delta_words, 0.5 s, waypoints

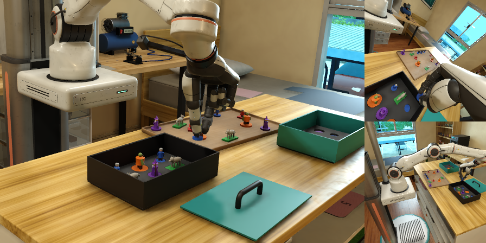R 58 333 1014, 1 100 4, 35 -4 94, 1, tips 21 54 177, 34 77 179, 9 76 178, -14 60 83, -31 58 75. Base. Camera 1314, 2 31 95, 100 -6 0

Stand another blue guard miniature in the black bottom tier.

R near 1 tipaway 0 close 1t503505498i498494498m500500500r500500499l500500500 B501372498
